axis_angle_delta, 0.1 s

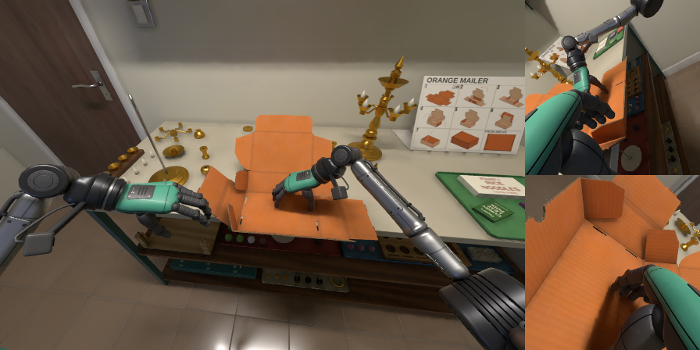R 523 -37 836, 1 1 -100, 10 99 1, 87, tips 14 -4 124, 21 98 125, 4 97 125, -12 99 122, -28 99 105. L 355 209 939, 10 -26 -96, -28 92 -28, 78, tips 15 0 125, 20 -93 126, 4 -94 125, -12 -94 122, -28 -95 107. Base. Head 7 33. Camera 148 10 1287, 75 10 -66, 11 -99 -2

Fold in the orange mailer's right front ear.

right position: 0.0 -0.2 0.1; rotation: -0.46 0.89 0.00 0.9; gripper: 8.6; thumb: 0.1 0.1 0.0; index: 0.0 0.0 0.0; middle: 0.0 0.1 0.1; ring: 0.0 0.0 0.0; little: 0.0 0.0 0.0
left position: 2.0 -2.1 2.4; rotation: 0.90 0.40 -0.18 6.1; gripper: 7.8; thumb: 0.0 -0.1 0.0; index: 0.0 -0.1 -0.1; middle: 0.0 0.0 0.0; ring: 0.0 0.0 0.0; little: 0.0 0.0 0.0
base: 0.0 0.0 0.0
